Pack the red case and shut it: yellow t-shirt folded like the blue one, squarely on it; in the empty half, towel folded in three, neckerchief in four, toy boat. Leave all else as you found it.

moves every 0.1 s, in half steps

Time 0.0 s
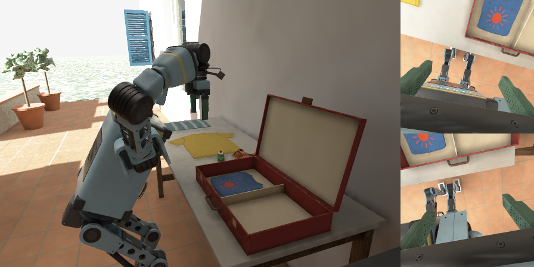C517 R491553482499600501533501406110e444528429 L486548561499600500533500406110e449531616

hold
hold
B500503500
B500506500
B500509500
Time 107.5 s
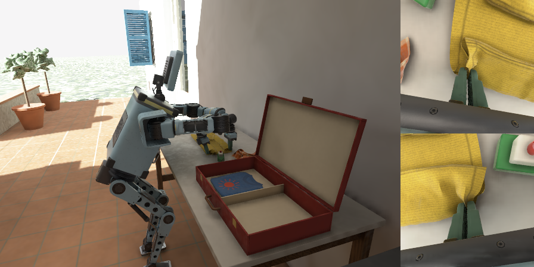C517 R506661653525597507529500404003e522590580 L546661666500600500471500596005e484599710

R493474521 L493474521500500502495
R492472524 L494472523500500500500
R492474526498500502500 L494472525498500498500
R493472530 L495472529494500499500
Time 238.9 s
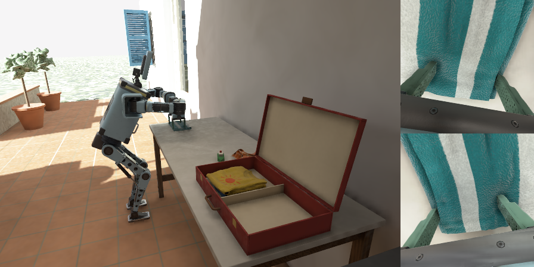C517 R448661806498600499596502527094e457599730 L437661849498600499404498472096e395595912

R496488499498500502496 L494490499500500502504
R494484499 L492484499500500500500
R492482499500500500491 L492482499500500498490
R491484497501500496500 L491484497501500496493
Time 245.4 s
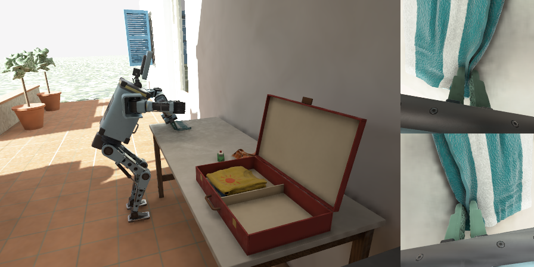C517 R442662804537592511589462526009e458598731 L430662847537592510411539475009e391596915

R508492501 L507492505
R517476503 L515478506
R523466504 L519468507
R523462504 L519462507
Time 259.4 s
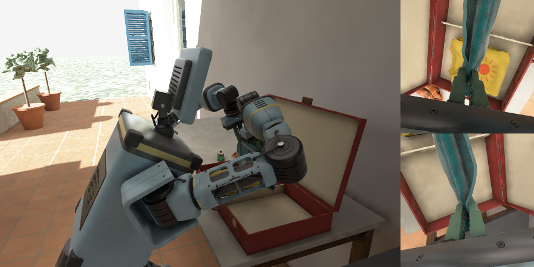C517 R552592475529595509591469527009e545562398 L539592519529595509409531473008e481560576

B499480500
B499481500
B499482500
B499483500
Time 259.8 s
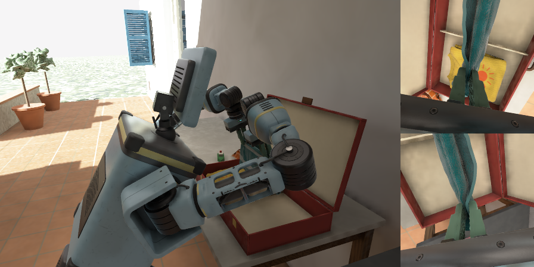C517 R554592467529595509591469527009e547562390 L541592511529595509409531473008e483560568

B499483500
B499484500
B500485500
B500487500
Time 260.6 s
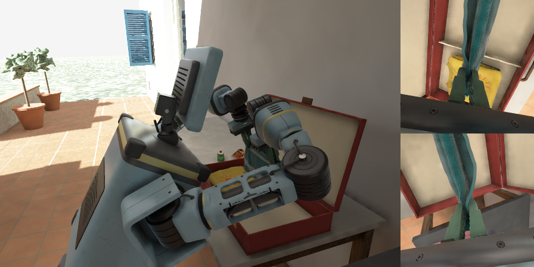C517 R557592456529595509591469527009e550562379 L544592500529595509409531473008e486560557

B500491500
B500492500
B500494500
B500495500
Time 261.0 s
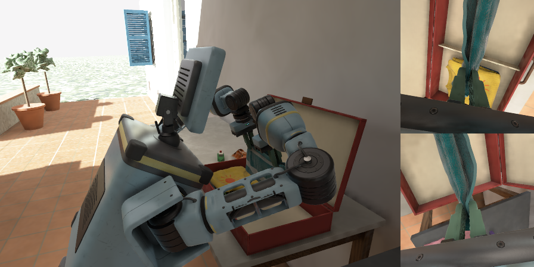C517 R558592453529595509591469527009e551562375 L545592497529595509409531473008e487560554

B499496500
B499497500
hold
hold
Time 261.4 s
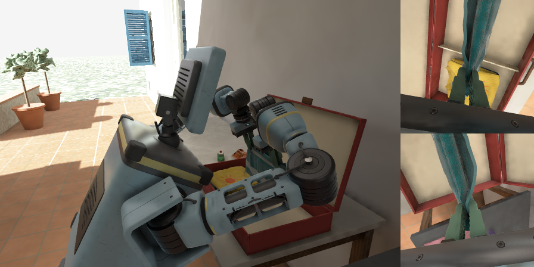C517 R558592452529595509591469527009e551562374 L545592496529595509409531473008e488560552

hold
hold
hold
hold
hold
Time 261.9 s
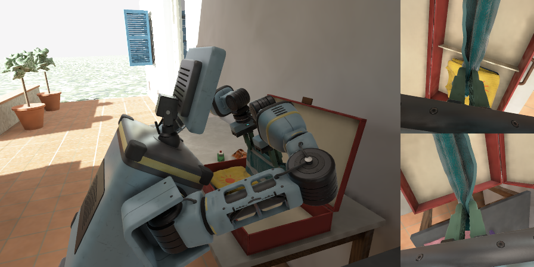C517 R558592452529595509591469527009e551562374 L545592496529595509409531473008e488560552

hold
hold
R521504505500500498500 L521504505
R544508509 L542508509502498498500
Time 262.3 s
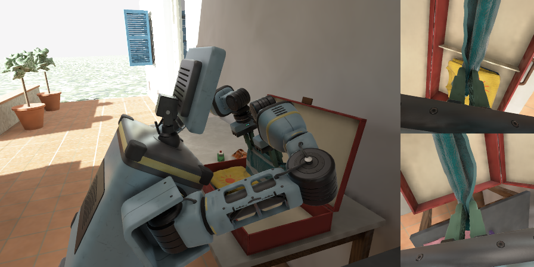C517 R560592453530595509591469527009e551562374 L547592496529595509409531473008e488560552

R555510511500498498500 L553510512501498496500
R555510511501498496500 L553510514
R553510512501498494500 L551508514499498496500
R553510512501498496500 L549510512501498496500
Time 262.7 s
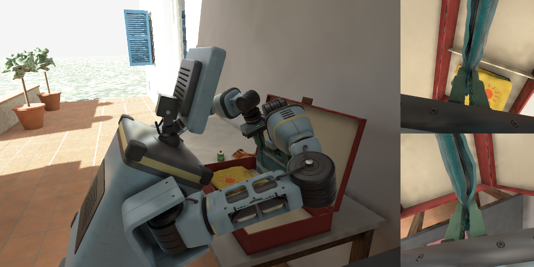C517 R571594456532594510590467528009e552565376 L558595499531594510410533472008e492563549

R557512515501498496500 L553512516501498496500
R559518517501500494500 L557516517501500496500e514510488
R559520517501500494500 L560520519501500494500e516508485
R559518517501500494500 L560520519503500493500e518510483
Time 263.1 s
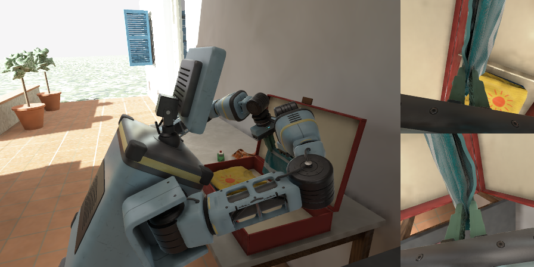C517 R584598459534593511589464528009e553568380 L570598502534593511411536472008e495565546

R557518517501500494500 L558518519503500493500e518512483
R555520517 L556520519
R543524513501498496500 L543524513501500496500
R528528508501498494500e502510502 L528528510501500496500
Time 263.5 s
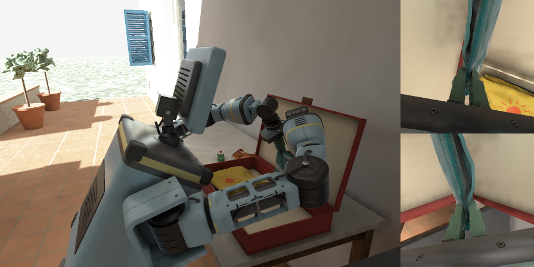C517 R595602463537592512588462528009e554571385 L581603506537592512412539472008e499568543

R519530505 L519528505501500496500
R519528505501500496500 L517530505501500496500
R519530505 L517530507501500496500
R517532505501500496500 L517532507
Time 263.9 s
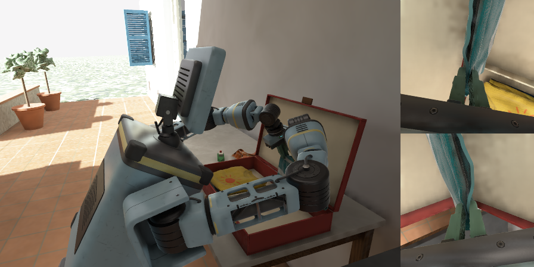C517 R599609464539591513587459528009e555574385 L585609507539591512413541473008e501572543

R511530504 L513528504
R506526501 L506526501
R502526500 L502526500
R502528500 L500528500
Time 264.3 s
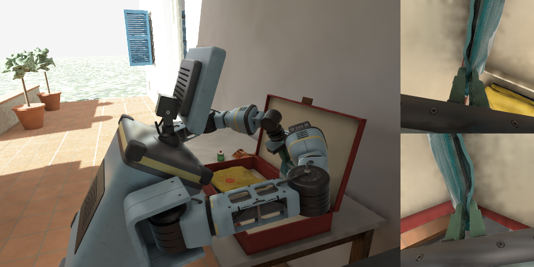C517 R601615465540591513586458528009e555577385 L587615508540591512413541473008e502575543

R502526500 L500528502
R502524500 L502524502
R502516500 L502514502
L500504500500500498500
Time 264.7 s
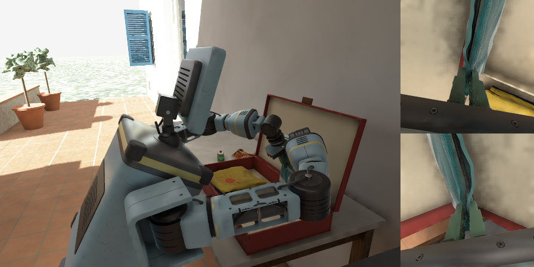C517 R601620465540591513587458527009e556580385 L587620508540591512413541473008e502578543

L500500500
hold
hold
hold
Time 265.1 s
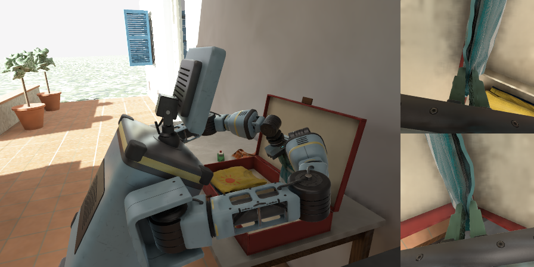C517 R601620465540591513586458527009e556580385 L588620508540591512413542473008e502578543

hold
hold
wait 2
R500510500 L500510500e496498503
R500522500 L500522500
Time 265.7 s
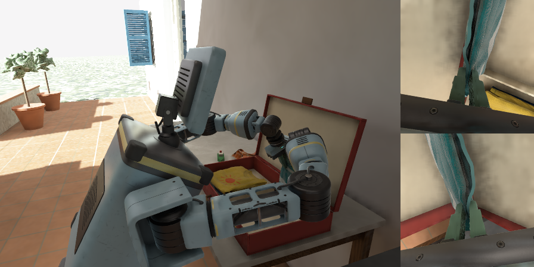C517 R601621465540591513586458527009e556580385 L587621508540591512413542473008e502578543

R500528500e502508500 L500526500
R500526500e502506500 L500526500
R500524500e500508498 L498526502
R500524498 L498524502
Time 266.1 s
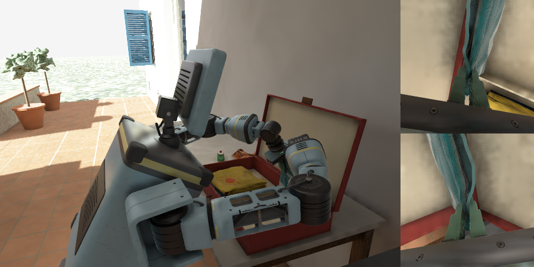C517 R601627465540591513587458527009e556582385 L587627508540591512413542473008e502581544

R496518499 L498516498
R489526496 L489526496
R489514496 L488514498
R485516496 L485516496
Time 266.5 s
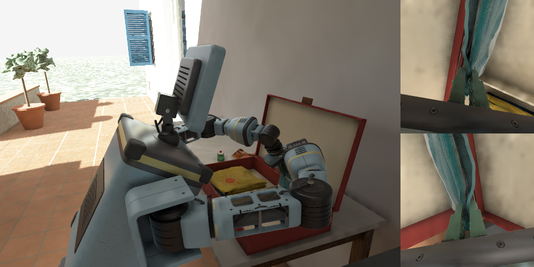C517 R599631465540591513587458527009e556584383 L586631507540591512413542473008e501582545

R479520493500500498500 L481520495502500498500
R474526492499500496500 L474526492
R470528491501500496500 L470528491501500496500
R470528491501500496500 L468528491
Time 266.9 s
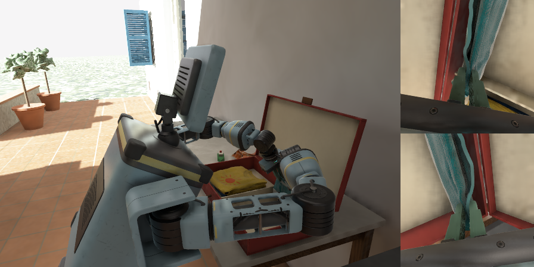C517 R594636463542590513586456527009e557587380 L581636506542590513414544473008e499584548

R470528491501500496500 L470526491501500496500
R468528491 L470528491501500496500
R470528491501498496500e501506484 L470528489
R470526491 L470528491501500496500e490510514
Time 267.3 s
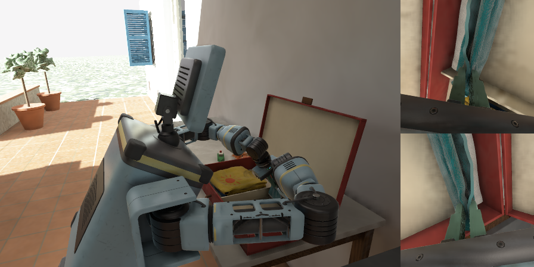C517 R588642461544589514584454527009e557589376 L574642504544589514415546474008e497587551

R470526491501500496500 L470526491e493506509
R470524493 L470522491501500496500e491506509
R470532491501500496500 L470532491501498496500e495514507
R474526492501500494500 L474528492501498494500
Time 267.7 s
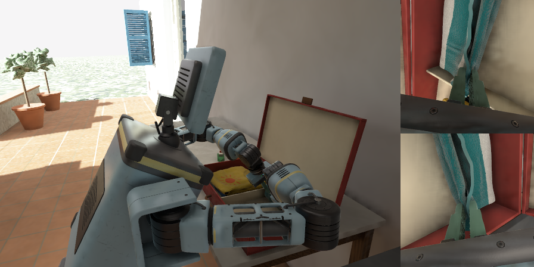C517 R581647459547587515583451526009e557591374 L568648502547587515417549474008e495589553

R472530490501500494500 L472530490501500496500
R472526492503500493500 L472524492501500494500
R472530492503500493500 L472528492501500494500
R475526494501500494500 L474528492501500494500
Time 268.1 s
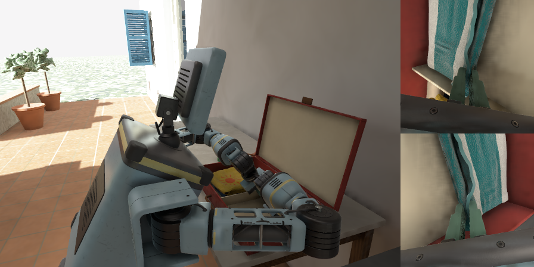C517 R576654457551585516581447525008e557596372 L562654500551585516419553474008e494593555

R481518495501500494500 L481520493503500493500
R487510496 L487512496
R491508495501500496500 L489506498501500496500
R491506497501500496500 L491506497501500496500
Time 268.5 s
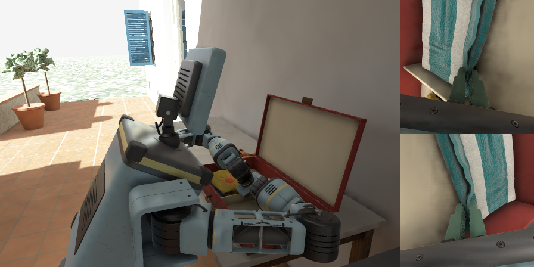C517 R572657456553583517579444525008e556598372 L559657499554583517421556475008e493595555

R494504499
L498502498
hold
hold
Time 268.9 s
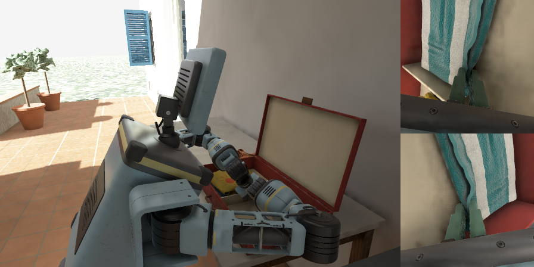C517 R572657456554582517578443525008e556598372 L558658499555582517422557475008e493596555

R498498498500500502510 L498498500498500502510
R493496497499500506522 L494496499497500507522
R491496497498500511500 L491494497498500511500
R489496498496500513513 L489494498496500513514
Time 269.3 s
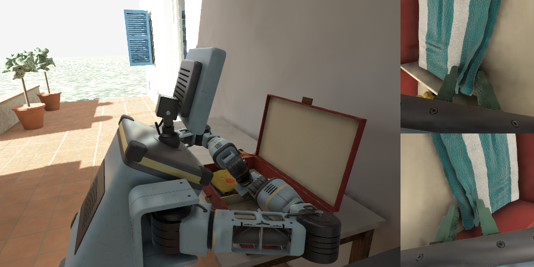C517 R570657455550585516581448525037e556598371 L556657498550585516419552474036e493595556

R487496496494500515500 L487496496494500515500
R483496495495500517500 L483496495495500517500
R481494495496500515500 L481496493496500515500
R483494493496500511500e500488500 L481494493498500511500
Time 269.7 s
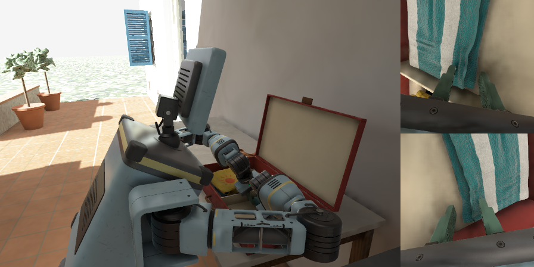C517 R566656454540591513587458527038e557597371 L553656497540591513414542472038e493593556

R483496493497500509500 L483496493497500509500
R481494495497500509503 L483494495497500509503
R483488497496500511500 L485488496496500513500
R488476498496500513500 L488476498496500513500
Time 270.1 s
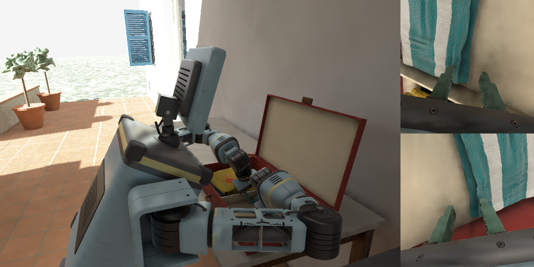C517 R563653453533594511589465528041e557595371 L549653496533594510411535472041e493592556

R489472498496500513500 L489472498496500513500
R491470495496500513500 L489468496496500513500e502478498
R493452497496500515500 L493452497496500515500e501466496
R498432498494500515500 L498434498496500515500
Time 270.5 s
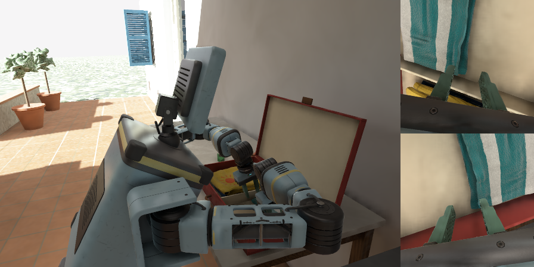C517 R561644452523597508592475529041e557591371 L548644495524597507408525471041e493587556

R500422500494500515500 L500422500494500515500
R498426500494500515500 L496426501495500517500
R500422500496502515500 L498422500496500515500
R500422500496502515500 L500422500496500515500
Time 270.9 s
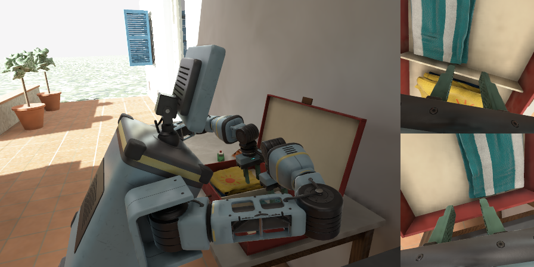C517 R561627452512599504595487530041e556583373 L547628495512599504405513470041e493579554

R500426500496500513500 L500426500496500513500e504462485
R500430500496500511500e494462513 L500430500498500511500e502464488
R500430498497500509500e494460511 L500430500497500509500e500466488
R500428500497500509500e492458511 L500428500497500509500
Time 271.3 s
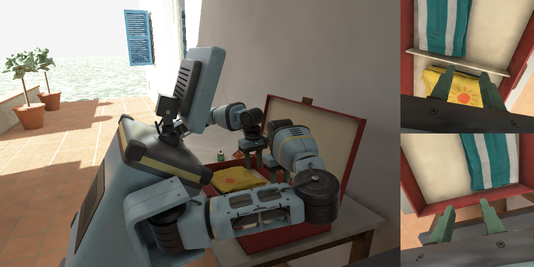C517 R561612452505600502595495530041e555575376 L547612495505600501405505470041e494572551

R500432500497500509500e488450514 L500432500497500509500
R500436500497500509500e486446512 L500436500497500509500
R500460500 L500460500
R500486500 L500486500
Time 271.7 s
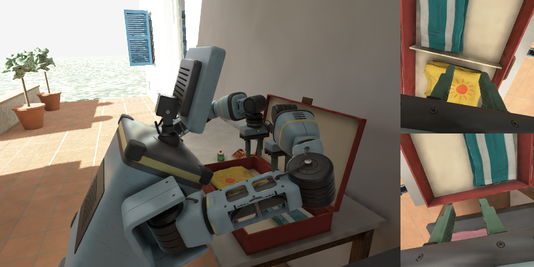C517 R561601452500600500595500530041e553566378 L547601495500600499405500470041e495566548

hold
hold
hold
B500501500
B500503500
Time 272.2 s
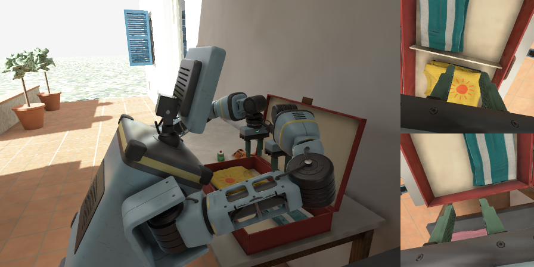C517 R561601452500600500595500530041e553566378 L547602495500600500405500470041e495566548

B501505500
B502508500
B502510500
B502513500
